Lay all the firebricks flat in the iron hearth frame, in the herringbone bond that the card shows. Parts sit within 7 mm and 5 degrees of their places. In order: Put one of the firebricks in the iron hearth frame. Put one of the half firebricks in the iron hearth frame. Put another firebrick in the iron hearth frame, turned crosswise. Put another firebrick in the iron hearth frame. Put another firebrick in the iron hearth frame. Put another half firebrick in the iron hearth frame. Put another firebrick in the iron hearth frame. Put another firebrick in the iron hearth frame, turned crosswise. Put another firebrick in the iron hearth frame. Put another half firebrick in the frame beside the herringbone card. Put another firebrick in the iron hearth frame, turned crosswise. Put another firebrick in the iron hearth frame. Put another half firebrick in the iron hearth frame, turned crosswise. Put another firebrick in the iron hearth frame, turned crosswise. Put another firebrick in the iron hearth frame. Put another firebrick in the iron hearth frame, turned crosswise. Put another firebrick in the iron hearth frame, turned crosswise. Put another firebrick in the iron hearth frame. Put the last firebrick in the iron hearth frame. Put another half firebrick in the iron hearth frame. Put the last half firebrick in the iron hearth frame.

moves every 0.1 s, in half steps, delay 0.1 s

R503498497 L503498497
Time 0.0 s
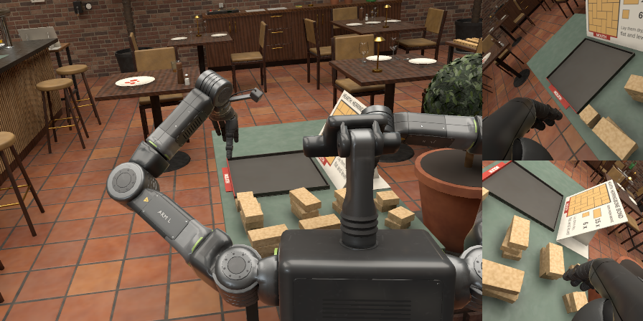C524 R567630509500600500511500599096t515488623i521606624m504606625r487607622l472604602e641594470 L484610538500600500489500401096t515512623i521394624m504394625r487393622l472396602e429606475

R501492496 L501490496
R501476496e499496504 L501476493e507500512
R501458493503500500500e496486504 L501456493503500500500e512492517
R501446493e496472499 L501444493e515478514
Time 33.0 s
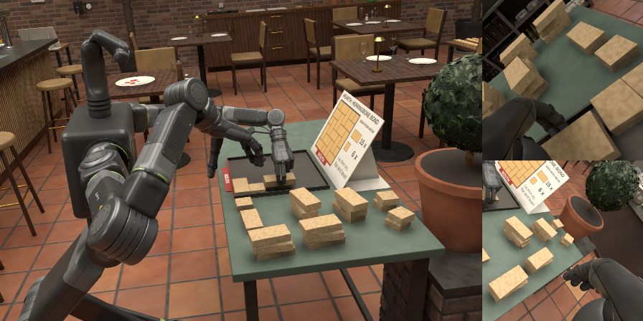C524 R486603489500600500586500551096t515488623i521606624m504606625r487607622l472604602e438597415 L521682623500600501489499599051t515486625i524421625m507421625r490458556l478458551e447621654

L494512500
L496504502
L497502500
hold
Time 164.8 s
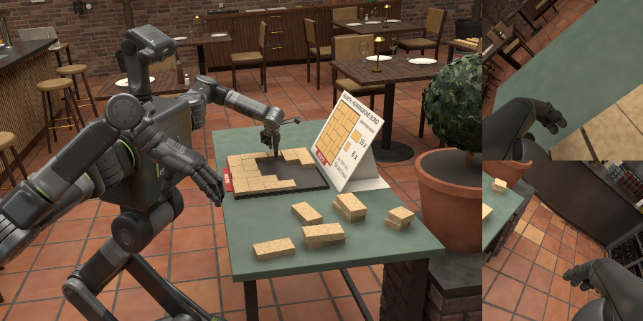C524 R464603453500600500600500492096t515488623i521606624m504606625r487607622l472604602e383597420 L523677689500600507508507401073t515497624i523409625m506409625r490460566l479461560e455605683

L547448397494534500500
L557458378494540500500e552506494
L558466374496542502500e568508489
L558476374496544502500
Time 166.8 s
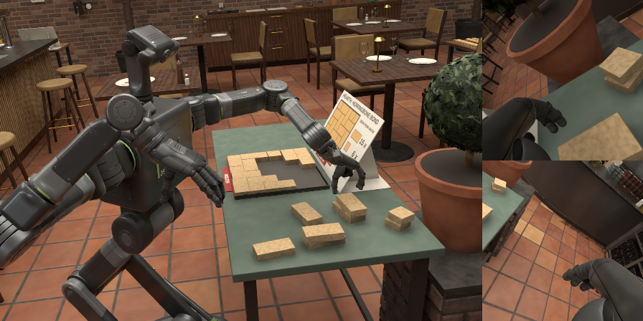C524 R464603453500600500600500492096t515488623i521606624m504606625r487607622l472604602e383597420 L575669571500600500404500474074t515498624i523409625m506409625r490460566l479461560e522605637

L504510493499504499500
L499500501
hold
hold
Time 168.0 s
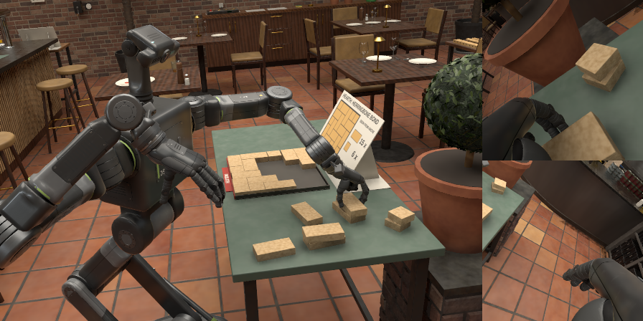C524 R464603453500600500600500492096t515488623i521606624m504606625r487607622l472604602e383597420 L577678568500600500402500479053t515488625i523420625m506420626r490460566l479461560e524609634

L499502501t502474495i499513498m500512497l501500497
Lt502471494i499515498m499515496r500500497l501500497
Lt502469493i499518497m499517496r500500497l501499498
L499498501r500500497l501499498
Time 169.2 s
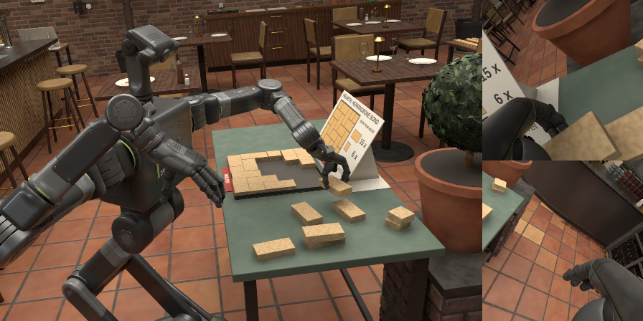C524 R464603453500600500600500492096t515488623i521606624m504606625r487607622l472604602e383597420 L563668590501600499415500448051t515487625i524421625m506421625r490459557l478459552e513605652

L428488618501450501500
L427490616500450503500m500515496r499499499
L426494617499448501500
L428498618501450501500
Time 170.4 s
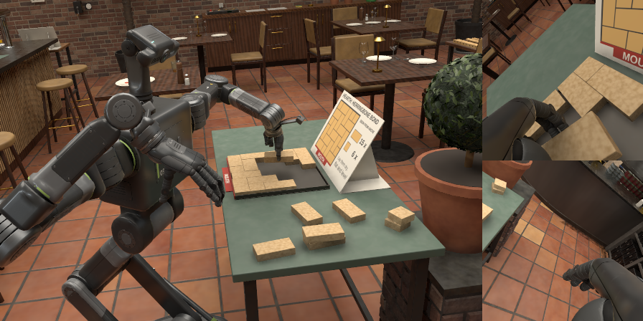C524 R464603453500600500600500492096t515488623i521606624m504606625r487607622l472604602e383597420 L521671660501600499500499400051t515487625i524421625m507421625r489457556l478458551e460605682

L477526536501484501500
L492512514
L500500503500498500500
L501496499
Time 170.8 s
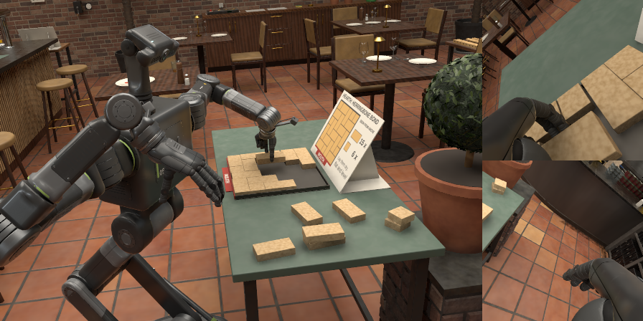C524 R464603453500600500600500492096t515488623i521606624m504606625r487607622l472604602e383597420 L517676667500600500511500401051t515487625i524421625m507421625r489457556l478458551e457604683

hold
hold
hold
L503496494
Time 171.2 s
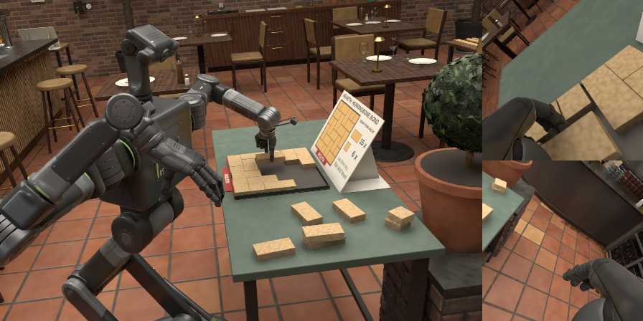C524 R464603453500600500600500492096t515488623i521606624m504606625r487607622l472604602e383597420 L516676667500600499511499401051t515487625i524421625m507421625r489457556l478458551e457604683

hold
hold
L503496497
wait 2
L503510500
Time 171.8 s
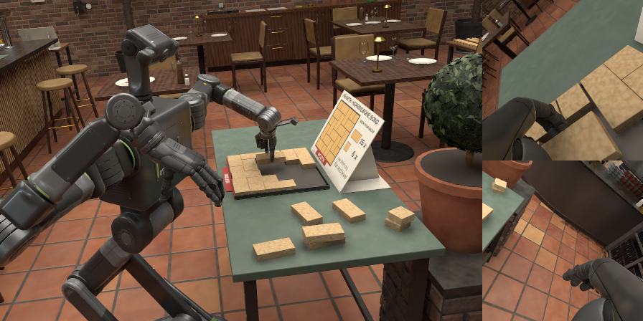C524 R464603453500600500600500492096t515488623i521606624m504606625r487607622l472604602e383597420 L517675667500600500511500401051t515487625i524421625m507421625r489457556l478458551e457604683

L504524501
L504532501
L503528500
L501520499
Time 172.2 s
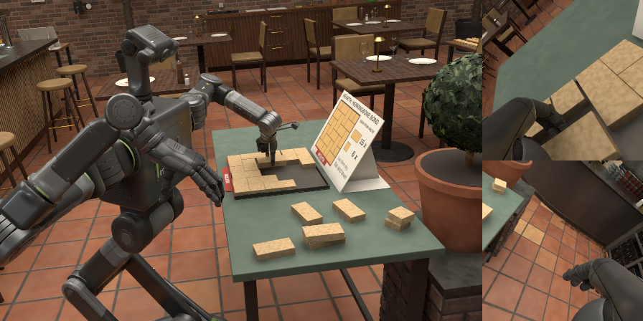C524 R464603453500600500600500492096t515488623i521606624m504606625r487607622l472604602e383597420 L517681667500600500511500401051t515487625i524421625m507421625r489457556l478458551e460604682

L500512497
L500506497
L501502499
L501500499
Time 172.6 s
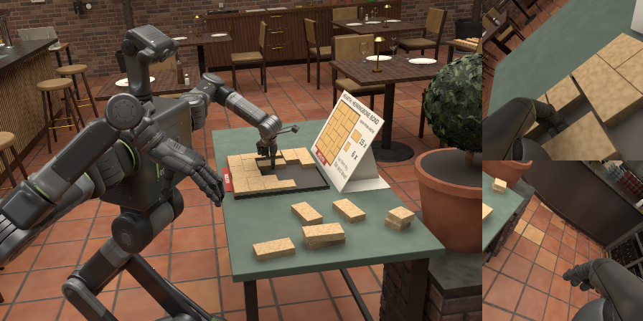C524 R464603453500600500600500492096t515488623i521606624m504606625r487607622l472604602e383597420 L517684667500600500511500401051t515487625i524421625m507421625r489457556l478458551e461604682

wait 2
L501500499t501484498i499508499m500508499
L501502499t499500500i500501500m500501500
L501500499501502501500t500501500i500499500m500499500
L500498497503502500500t500501500i500498500m500498500
L503494494513500501500t500501500i500498500m500498500
L503488494523500502500t500502500i500497500m500498500
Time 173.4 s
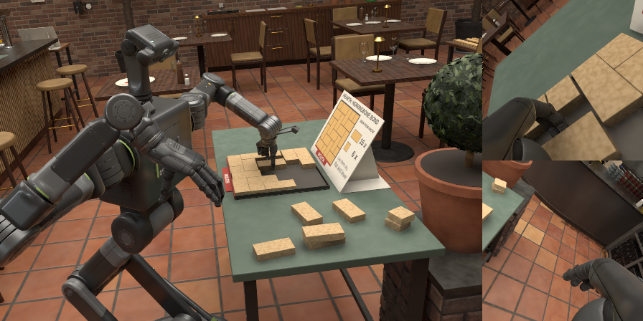C524 R464603453500600500600500492096t515488623i521606624m504606625r487607622l472604602e383597420 L517684667500600500510500401055t515489625i524419625m507419625r489457556l478458551e461604682

L503486491530500503500t500505500i500495500m500495500r500500503l500501503
L503486494530500503500t500504500r500501504
L502492504520500502500t500502500m499498500r500502507l501502506
L499496518t500499500i499500500l501501503
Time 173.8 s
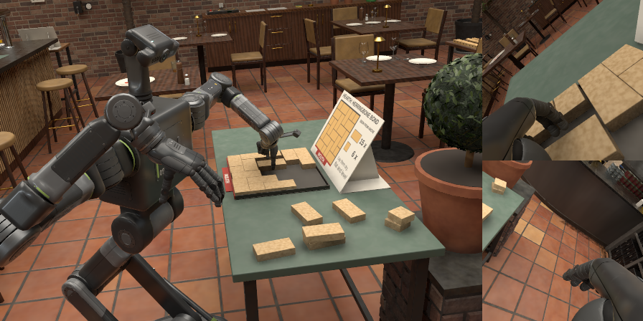C524 R464603453500600500600500492096t515488623i521606624m504606625r487607622l472604602e383597420 L517682667499598518510518402064t515493625i524414625m507414625r490458559l478459553e470604680

L497498527r500499503
L497498530501500501500r500500502l500500502
L498500528r500500502e479502505
L497500527t500497500r500501502
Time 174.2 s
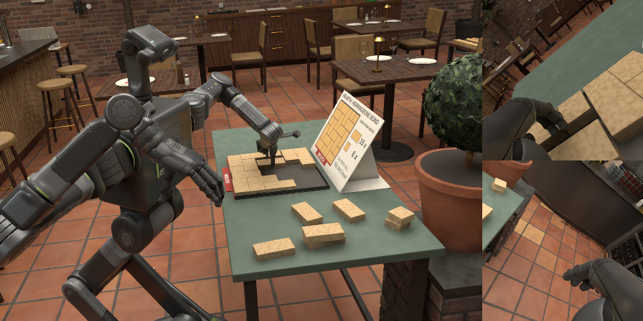C524 R464603453500600500600500492096t515488623i521606624m504606625r487607622l472604602e383597420 L517681672498598522510522403065t515494625i523414625m506414625r490459564l478460557e467604681

L499498521l501500502
L499498516
L502498507t500497499
hold
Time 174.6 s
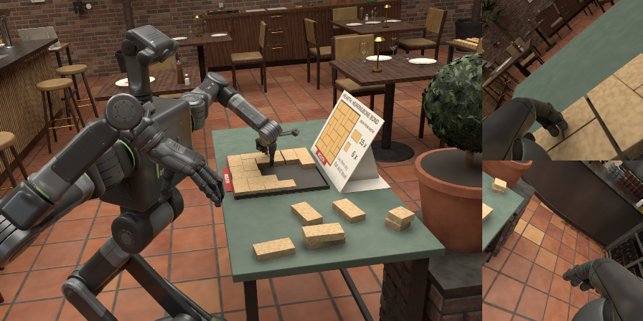C524 R464603453500600500600500492096t515488623i521606624m504606625r487607622l472604602e383597420 L516681676498598522510522403064t515493625i523414625m506414625r490460566l479461559e464603682

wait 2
Lt500496500
L501494499t500501501i500495500m500495500
L501486493t500503501m500494500
L506472481497502500500t500503501
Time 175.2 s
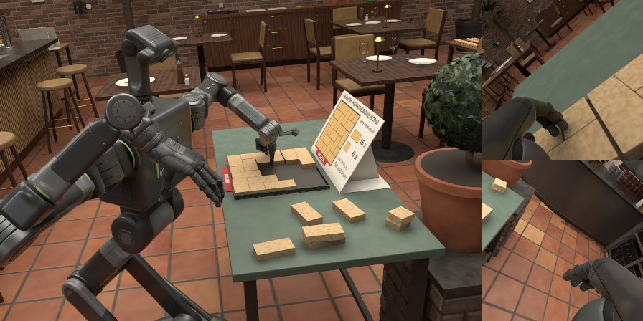C524 R464603453500600500600500492096t515488623i521606624m504606625r487607622l472604602e383597420 L516681676498598522510522403068t515494624i523412625m506412625r490460566l479460559e464603682

L517458467496510499500t500503500i500498500
L532452442493520499500
L549454412489532500500
L563464389485540502500
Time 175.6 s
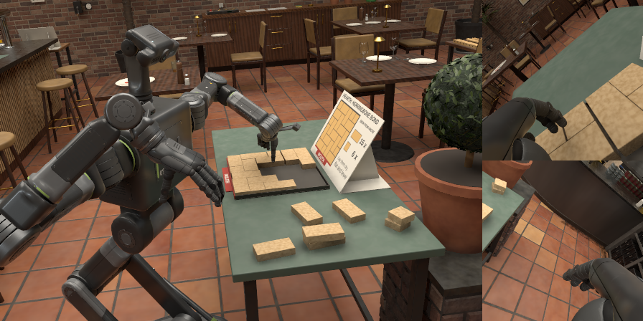C524 R464603453500600500600500492096t515488623i521606624m504606625r487607622l472604602e383597420 L520673668500598518501518402074t515497624i523409625m506409625r490460566l479460559e466604681

L571474380482544502500
L571484377482544505500
L571490377482544505500
L571494377485544505500
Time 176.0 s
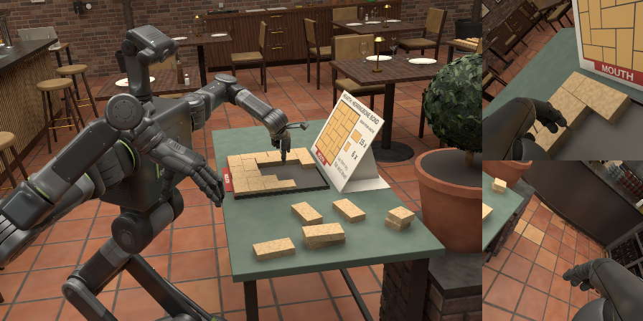C524 R464603453500600500600500492096t515488623i521606624m504606625r487607622l472604602e383597420 L534668644501600506472506404074t515498624i523409625m506408625r490460566l479460559e482605676

L569496379492544503500
L569498376496546502500e596500442
L569502376497546500500e593498433
L571504375499544499500e588494429
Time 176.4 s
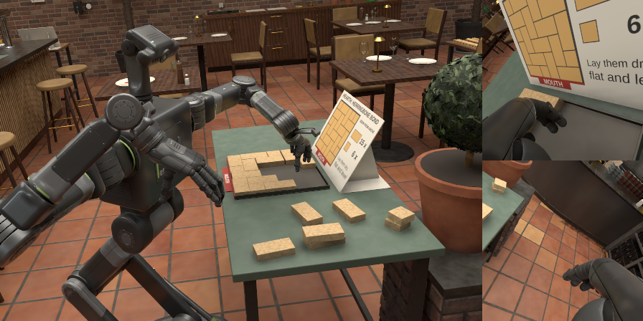C524 R464603453500600500600500492096t515488623i521606624m504606625r487607622l472604602e383597420 L546668623500600501447500415074t515498624i523409625m506408625r490460566l479460559e495605668

L569508376500544500500
L569512376500544500500
L569516376499544499500
L568520377499544499500
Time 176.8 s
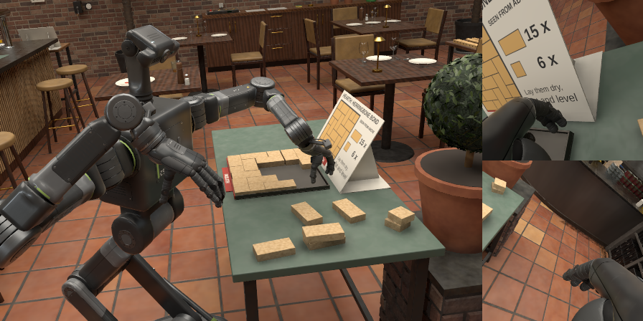C524 R464603453500600500600500492096t515488623i521606624m504606625r487607622l472604602e383597420 L561670595499600501422500438074t515498624i523409625m506408625r490460566l479460559e515606649

L565526380499544499500e552508415
L556532399499538499500
L541538426499528499500
L524532460499516499500
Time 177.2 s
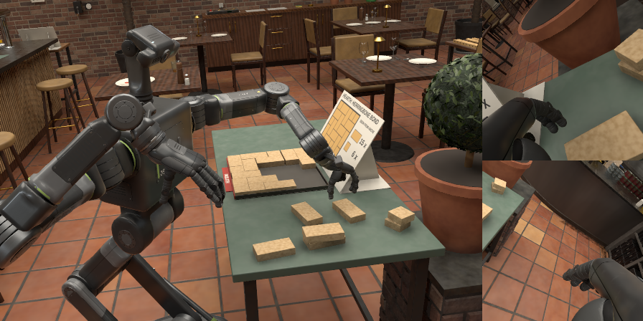C524 R464603453500600500600500492096t515488623i521606624m504606625r487607622l472604602e383597420 L573676572499600500408500462074t515498624i523409625m506408625r490460566l479460559e524608634

L509516487
hold
hold
hold
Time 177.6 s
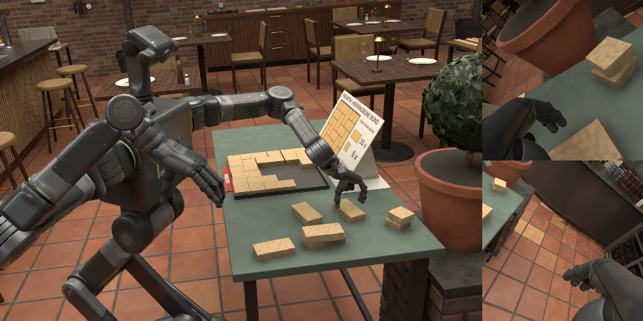C524 R464603453500600500600500492096t515488623i521606624m504606625r487607622l472604602e383597420 L575679569500600500406500466074t515498624i523409625m506408625r490460566l479460559e525609632

hold
L500500500
L500510500t500494500i500506500m500505500
L497530500t500489500i500511500m500511500
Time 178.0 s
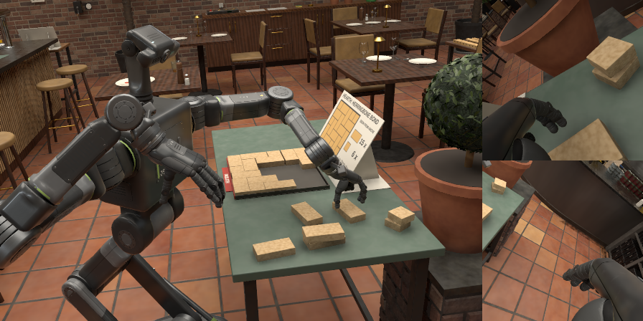C524 R464603453500600500600500492096t515488623i521606624m504606625r487607622l472604602e383597420 L575679569500600500406500466072t515497624i523410625m506409625r490460566l479460559e525609632

L494536500t500488500i500512500m500512500
L496528502t500489500i500512500m500512500
L499510501t500499500i500501500m500500499
L499506501t501488499i500504500m500504499r500500499l500500499
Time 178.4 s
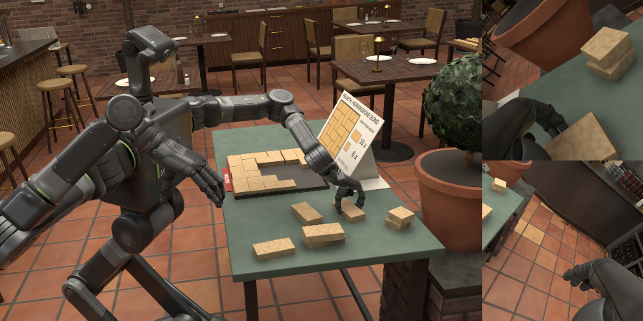C524 R464603453500600500600500492096t515488623i521606624m504606625r487607622l472604602e383597420 L575684569500600500406500466053t515489625i524421626m506420626r490460566l479460559e525612631

L497504500t502476496i499509499m500509498r500500497l500500497
Lt502470494i499514498m500513497
Lt502472494r500500497l501500497
L499496504t502469493i499518497m499517496r500500497l501499498
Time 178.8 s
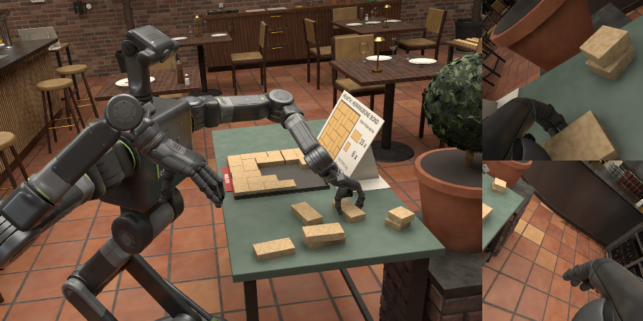C524 R464603453500600500600500492096t515488623i521606624m504606625r487607622l472604602e383597420 L575685569500600500406500466051t515486624i524420625m506420625r490460563l479460556e525612631

L491476513l501499498
L481454529500502500500r500500497l500500498e486472536
L462438558500504497500i498516497m500515496l500500498
L442436585499508499500r500499497l500500498
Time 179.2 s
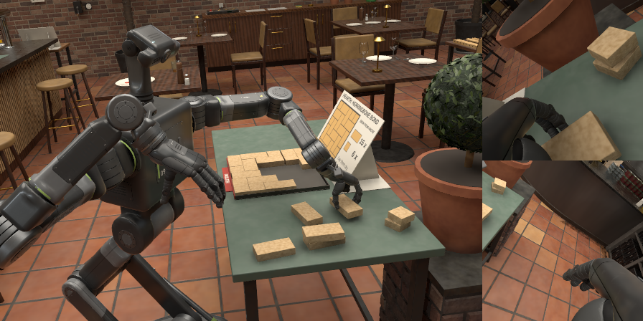C524 R465603453500600500600500492096t515488623i521606624m504606625r487607622l472604602e383597420 L572680572500600500406500467051t515487625i524421625m506421625r490460560l479460554e523610634

L426450606500508500500
L422462610500510500500r500499498l500499498
L420472612501510501500
L423478612501510501500
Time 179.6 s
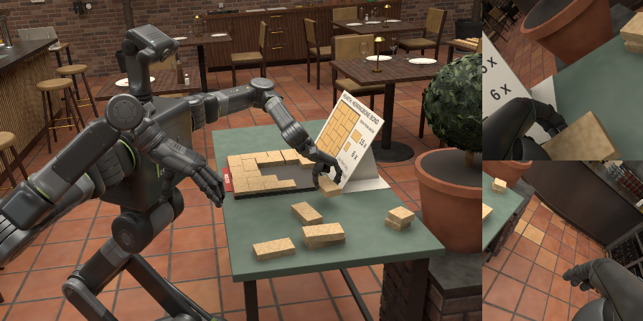C524 R464603453500600500600500492096t515488623i521606624m504606625r487607622l472604602e383597420 L556671595501600500404501473051t515487625i523421625m506421625r490459557l478459551e504606661

L422484613501510501500r500499499
L420488614500510500500
L419492613499508501500e330502571
L420496614499508501500e314504553
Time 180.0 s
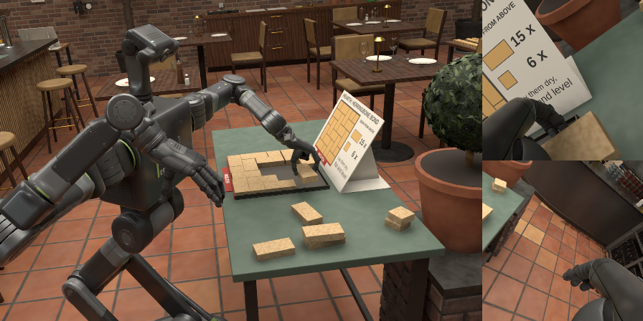C524 R464603453500600500600500492096t515488623i521606624m504606625r487607622l472604602e383597420 L541668618501600500402501480051t515487625i523421625m506421625r490458556l478459551e474605679

L422500610499510501500e313498530
L422504613501510501500e321484507
L426510609501508499500e337470490
L428520603500508500500e359464478
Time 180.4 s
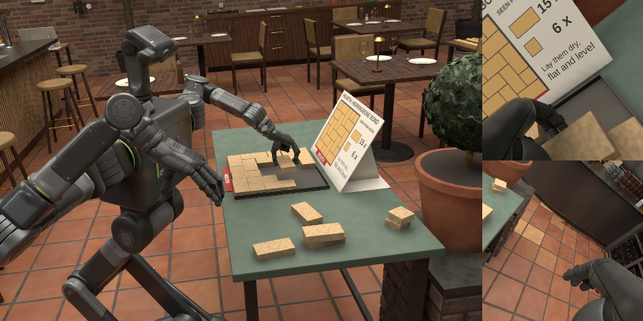C524 R464603453500600500600500492096t515488623i521606624m504606625r487607622l472604602e383597420 L525670641501600500401501486051t515487625i523421625m506421625r490458556l478459551e438602682

L445526580
L464528554501504501500
L484520523
hold
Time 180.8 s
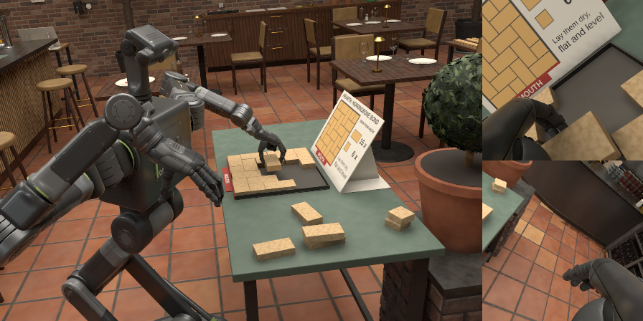C524 R464603453500600500600500492096t515488623i521606624m504606625r487607622l472604602e383597420 L516675653501600500401501489051t515487625i523421625m506421625r490458556l478459551e425598679

L501498499
L501496499
hold
L503504500
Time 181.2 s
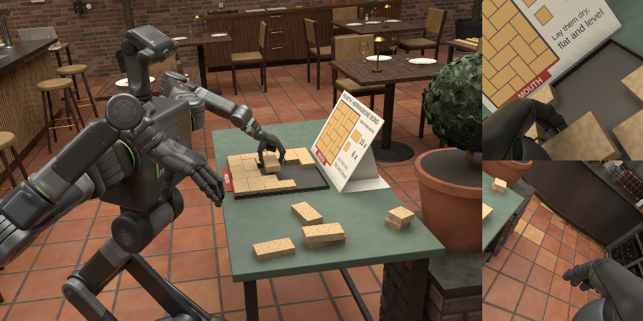C524 R464603453500600500600500492096t515488623i521606624m504606625r487607622l472604602e383597420 L516676653500600500401500489051t515487625i523421625m506421625r490458556l478459551e425598679

L506518497
L506528497
L504530496
L501524499
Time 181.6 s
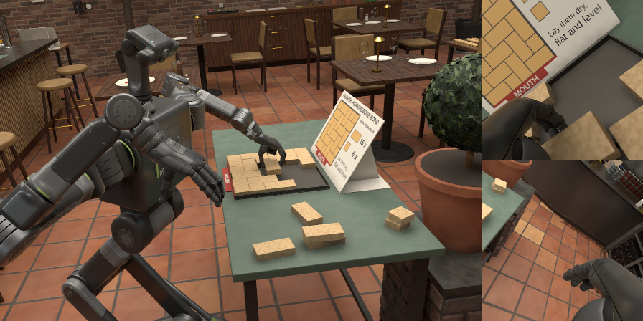C524 R464603453500600500600500492096t515488623i521606624m504606625r487607622l472604602e383597420 L517680653500600500401500489051t515487625i523421625m506421625r490458556l478459551e426600680

L501516499
L500510500t504468493r500499500
L501504499
L501502499
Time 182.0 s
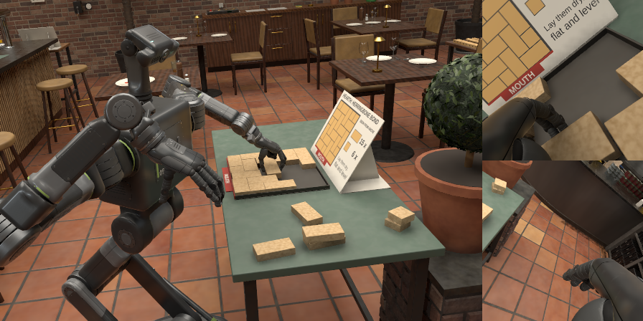C524 R464603453500600500600500492096t515488623i521606624m504606625r487607622l472604602e383597420 L517684653500600500401500489051t516487625i523421625m506421625r490457556l478459551e427603680

hold
hold
L501500499t501476495i499512498m500511498
L501502499t500492499i500504499m500504499
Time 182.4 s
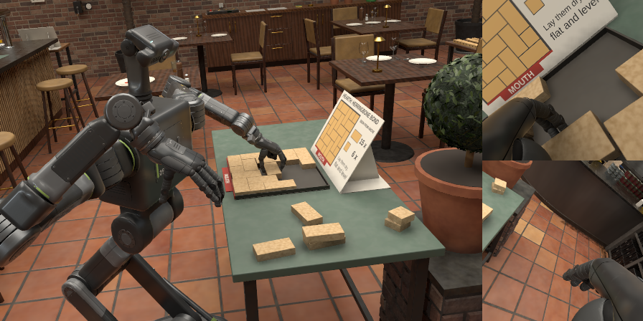C524 R464603453500600500600500492096t515488623i521606624m504606625r487607622l472604602e383597420 L517684653500600500401500489051t516487625i523421625m506421625r490457556l478459551e428603680

L501500499t500501500i500499500m500499500
L501498499499500501500t500501500i500499500m500499500
L503492500498500511500t500502500i500498500m500498500e521480504
L506488503497500524500t500502500i500498500m500498500e544462508
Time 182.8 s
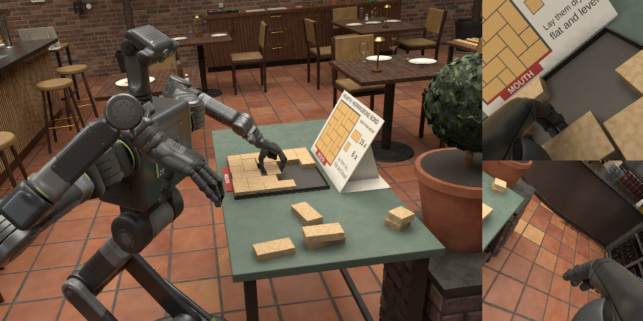C524 R464603453500600500600500492096t515488623i521606624m504606625r487607622l472604602e383597420 L517684653498600499401498489056t516489624i523418625m506418625r490457556l478459551e429602681

L507484501497500530500t500506500i500495500m500495500r500501501l500501501
L507486498497502530500t500504500r500502504l501502503
L497490497498500520500t500502500i500498500m500498500l501502505
L489496498499500510500r500501507
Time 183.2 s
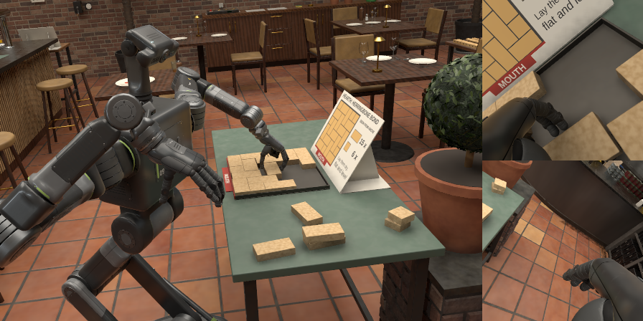C524 R464603453500600500600500492096t515488623i521606624m504606625r487607622l472604602e384597420 L517681653480598497403479490065t516494624i523414625m506414625r490459559l479461554e439595682

L481498496t499499500
L479498496r500500504l500500502
L479498496
L480500495r500500502l500500502
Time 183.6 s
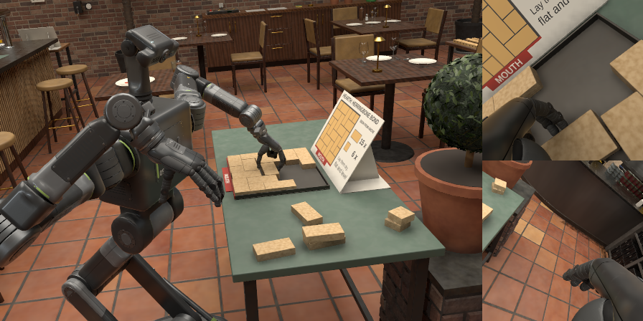C524 R464603453500600500600500492096t515488623i521606624m504606625r487607622l472604602e383597420 L514681653479598497403478490064t515493624i523414625m506414625r490460565l479461557e437594682

L483500495l500500502
L486498498
hold
hold
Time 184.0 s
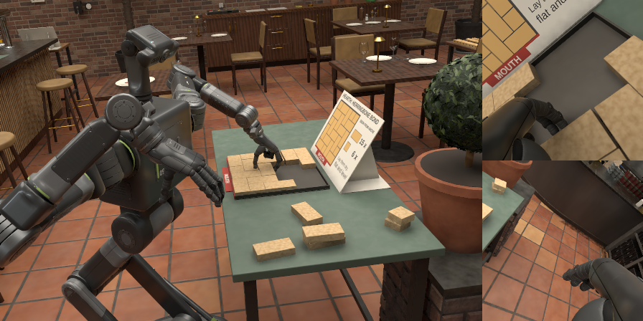C524 R464603453500600500600500492096t515488623i521606624m504606625r487607622l472604602e383597420 L510681653479598497403479490065t515493624i524413625m506413625r490460566l478461559e433593681

Li500502500
hold
Li500503500m500502500
L501494499t500505500i501497500m500496500
L507486498i501496501m500495500
L510474493501506499500i500495501m500495500
L512466481501518496500i499498500m500498500
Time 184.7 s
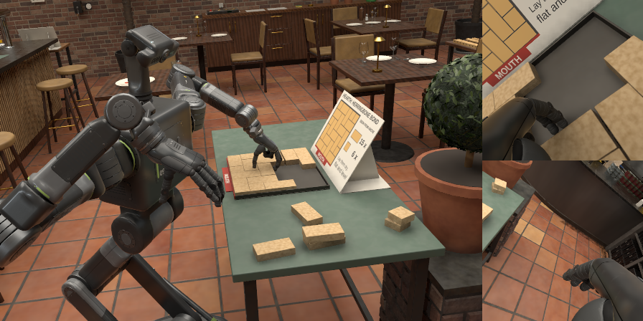C524 R464603453500600500600500492096t515488623i521606624m504606625r487607622l472604602e384597420 L511679653479598497403478490072t515497625i524409626m506409625r490460566l478461559e433592681

L514464464500532494500e499492499
L518466448498548490500e506494500
L521472437497558489500e517494502
L522480433498564487500e527494503
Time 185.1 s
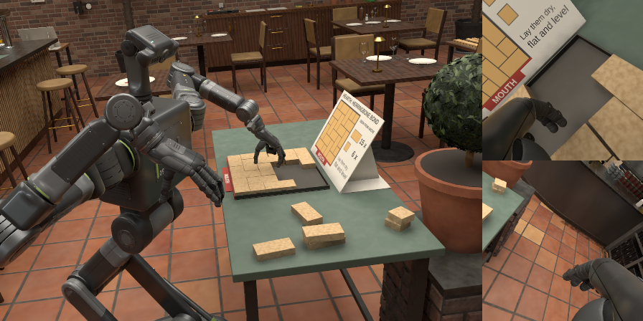C524 R464603453500600500600500492096t515488623i521606624m504606625r487607622l472604602e383597420 L514673645484599502402484514074t515497624i523409626m506408625r490460566l478461559e434590681

L523486431497566489500e536500506
L523490431494564489500e538506506
L525492433493564490500e544514508
L523494434493564490500e548524507
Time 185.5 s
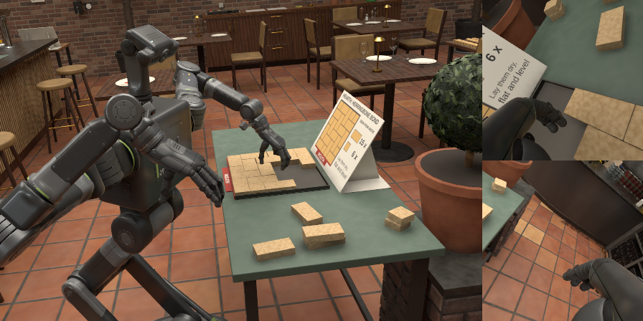C524 R464603453500600500600500492096t515488623i521606624m504606625r487607622l472604602e383597420 L518670632493600504417492555074t515497624i523409626m506408625r490460566l478461559e443591682

L525494435493564490500
L523496434491566492500
L523496434493566496500
L525498433496566499500
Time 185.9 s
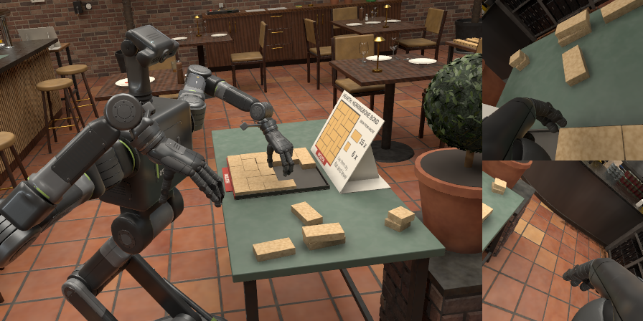C524 R464603453500600500600500492096t515488623i521606624m504606625r487607622l472604602e383597420 L522669621499600502444498583074t515497624i523409626m506408625r490460566l478461559e451596683

L526500431499566499500
L526502431500566500500
L525502433500566500500
L525502433500564500500
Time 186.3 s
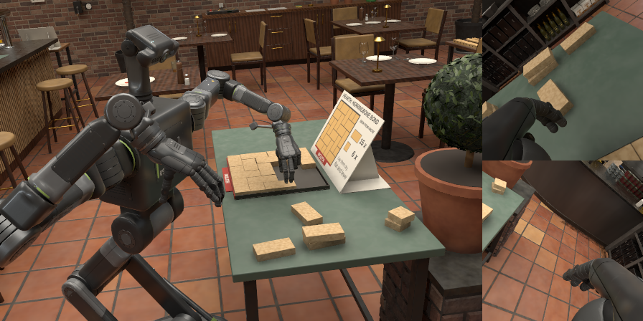C524 R464603453500600500600500492096t515488623i521606624m504606625r487607622l472604602e383597420 L527670605500600500492500600074t515497624i523409626m506408625r490460566l478461559e476603678

L525504430500564500500
L525506430500564500500
L525506430500566500500
L525506433501566499500e599512426
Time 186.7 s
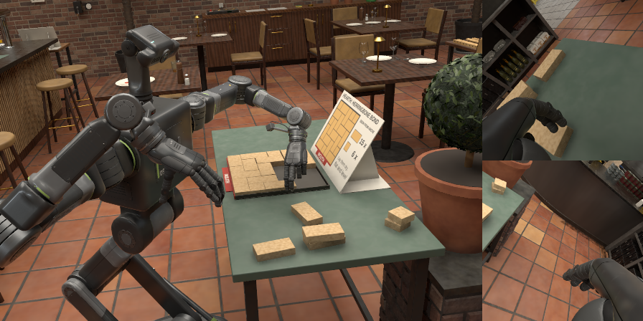C524 R464603453500600500600500492096t515488623i521606624m504606625r487607622l472604602e383597420 L532671592500600500536500593074t515498624i523409626m506408625r490460566l478461559e497607667

L525508433501566499500
L525510433501566499500
L523516431500564500500
L523518434500562500500
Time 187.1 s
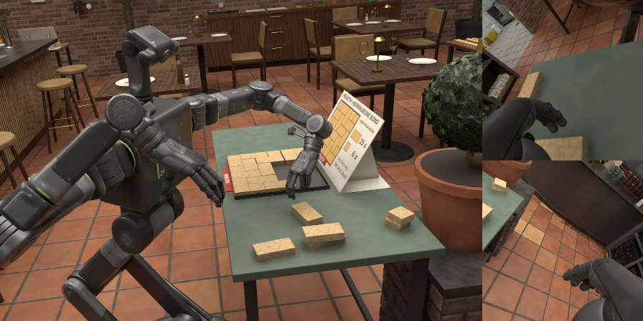C524 R464603453500600500600500492096t515488623i521606624m504606625r487607622l472604602e384597420 L537673578500600500574500567074t515498624i523409626m506408625r490460566l478461559e515610650

L519522444500554500500
L513526460500540500500
L508522477500524500500
L503510491
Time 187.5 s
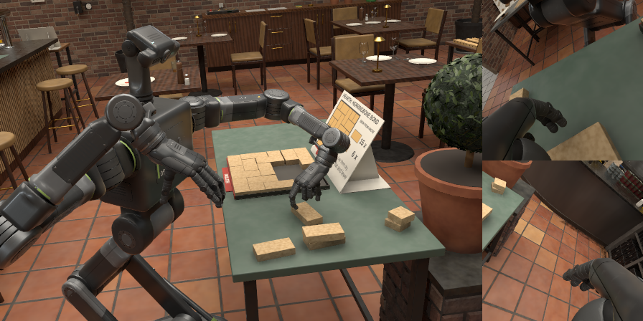C524 R464603453500600500600500492096t515488623i521606624m504606625r487607622l472604602e384597420 L540677569500600500591500541074t515498624i523409626m506408625r490460566l478461559e522613637

hold
hold
hold
hold
